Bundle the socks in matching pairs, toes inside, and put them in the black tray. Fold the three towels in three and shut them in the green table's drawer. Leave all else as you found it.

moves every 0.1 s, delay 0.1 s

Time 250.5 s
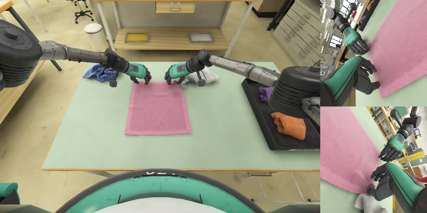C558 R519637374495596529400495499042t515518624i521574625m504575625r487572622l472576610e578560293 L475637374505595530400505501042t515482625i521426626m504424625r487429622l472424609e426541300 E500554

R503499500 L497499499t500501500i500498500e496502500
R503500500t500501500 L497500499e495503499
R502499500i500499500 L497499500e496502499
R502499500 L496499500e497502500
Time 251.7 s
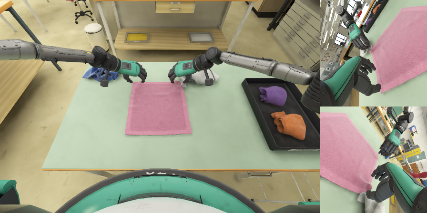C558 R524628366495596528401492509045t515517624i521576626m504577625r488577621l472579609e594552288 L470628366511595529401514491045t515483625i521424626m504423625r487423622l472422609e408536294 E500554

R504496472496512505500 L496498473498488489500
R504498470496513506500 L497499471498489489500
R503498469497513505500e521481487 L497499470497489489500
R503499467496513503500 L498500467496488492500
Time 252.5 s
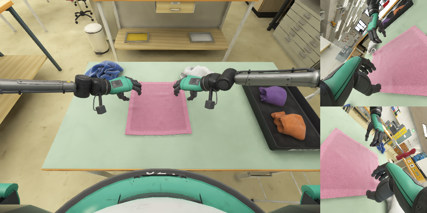C558 R527627339493598518411486544045t515517624i521576626m504577625r488577621l472579609e610541277 L468627339519595524414528456045t515483625i521424626m504423625r487423622l472422609e387538275 E500554

R501502463494512500500 L501502458492489502500
R501503462494512500500 L501504456492488502500
R501504462494513500500 L501504457492488502500e489503483
R500506465494512500500 L500507462491489503500e493507487
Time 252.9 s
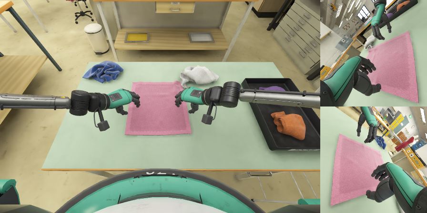C558 R527629323496599511421490560045t515517624i521576626m504577625r488577621l472579609e616548267 L468629321513598517423520440045t515483625i521424626m504423625r487423622l472422609e382537268 E500554

R500510469494510500500 L501511471490492505500e498507496
R500513476495507500500 L501513480491495506500e503506504
R500515482496505499500 L501514486492497505500e505507506
R500512489497502499500 L501511491494498504500e504506505
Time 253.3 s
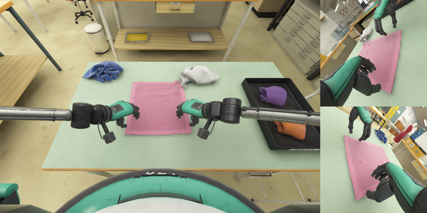C558 R527633312497600504428495569045t515517624i521576626m504577625r488577621l472579609e617551262 L468634311505600505428507431045t515483625i521424626m504423625r487423622l472422609e381539268 E500554

hold
R500502499
hold
hold
R499503499 L501503499
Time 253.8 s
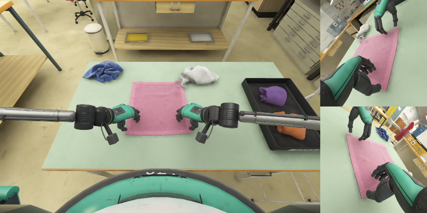C558 R527635311497600503428496569045t515517624i521576626m504577625r488577621l472579609e617552262 L468635310503600502428504431045t515483625i521424626m504423625r487423622l472422609e382540269 E500554

R499506497 L501507497
R499508497 L501509497e500511497
R499509498 L501509497e499511496
R499509499 L500509498
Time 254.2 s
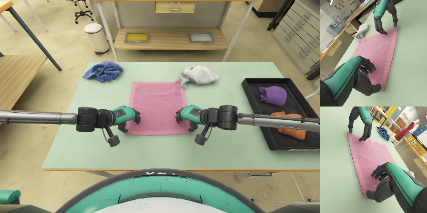C558 R527638310497600503428496569045t515517624i521576626m504577625r488577621l472579609e616554262 L469638309503600502428504431045t515483625i521424626m504423625r487423622l472422609e382544268 E500554

R499508499 L500508500
R500505500 L500505500
Lt500499500
hold
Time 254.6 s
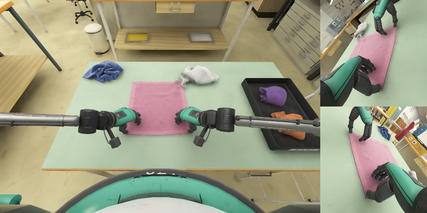C558 R526640310497600503428496569044t515517624i521576626m504577625r488577621l472579609e616555263 L469640309503600503428504431045t515483624i521424626m504423625r487423622l472422609e383545268 E500554

hold
R499501501t500505500i500495500m500495500r500495500l500494500 L500502501t500494500i500506500m500504500r500505500l500506500
R498501502 L501502502t500495500
R498501503i500494500m500495500l500495500 L502503503501500499500t500495500i500506500m500505500r500505500l500506500
R498501503501500501500t500504500i500494500m500495500r500495500l500495500 L502503503t500495500i500506500m500504500r500505500l500506500
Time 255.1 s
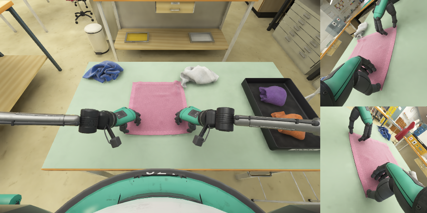C558 R526640311497600503428496569036t515520624i521572626m504572625r488572621l472573609e615555264 L469640310503600503428504431037t514481624i521430626m504427625r487428622l472427609e383545269 E500554

R498502503t500504500i500494500m500495500l500495500 L502502502i500506500m500504501r500505500l500505500
R498502503t500504500i500494500m500495500r500496500l500495500 L502503502501500499500t501495500i500506500m500504501r500505500l500505500
R498502503501501501500t501504500i500494500m500495500r500496500l501495500 L502503503t501494500i500507500m500505500r500505500l501505500
R498502503t501505500i500494500m500495500r500496500l501495500 L502503503501500499500t501494500i500507500m500506500r500505500l501505500
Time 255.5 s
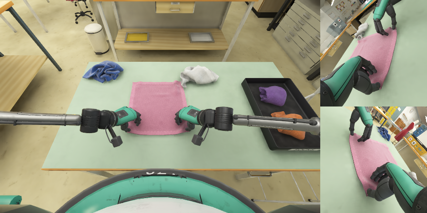C558 R525640312496600504428495570027t515523624i521565626m504566625r488567621l472567609e615556264 L470640310504600504428505431029t514478625i521436626m504433626r487434622l472434609e383546269 E500554

R498502503501500501500t500505500i500494500m500495500r500496500l500495500 L502503503t501494500i500507500m500506500r500505500l500505500
R498502503501500501500t500505500i500493500m500495500r500496500l500495500 L502503502501500498500t501494500i500507500m500505500r500505500l500504500
R498502503501500502500t500505500i500493500m500495500r500496500l500495500 L502503502502500498500t501494500i500508500m500506500r500505500l500504500
R499502503501500502500t500505500i500493499m500495500r500496500l500495500 L501503502t500493500i500508499m500506500r500505500l500505500
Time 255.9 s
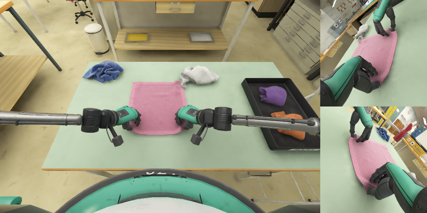C558 R524640313495600505429493570015t515528624i521557626m504559625r488562621l472560609e615557264 L471640311505600505428507431015t515472625i521444627m504440626r487441622l472440609e384547269 E500554

R499502503501500501500t500505500i500492499m500495500r500496500l500495500 L501504503501499499500t500493500i500509498m500506500r500506500l500505500
R498502503t500505500i500493499m500495500r500495500l500495500 L502504503t500493500m500506500r500506500l500505500
R498502503t500505500i500494499m500494500r500495500l500495500 L502504503500500499500t501493500m500506500r500506500l500505500
R498503503t500506500m500494500r500495500l500495500 L502504503t501498499m500506499r500506500l500505500
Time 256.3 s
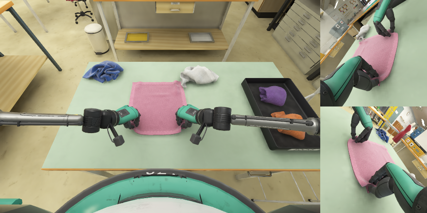C558 R523640314494600506429491569006t514532625i521550626m504554626r488556621l472554609e614557265 L472640312506600506429509431004t514467625i521450626m504447626r487448622l472446609e384548270 E500554

Rt501502500m500494500r500495500l500495500 Lm500507499r500505500l500505500
Rt501511497i499494498m500497498r500493500 Lt502481494i499509496m500505497
Rt503527490i498486494m501493496r500494500 Lt504466486i498516492m501507495
Rt505540481i497479489m501489493 Lt506455477i497522488m501509493
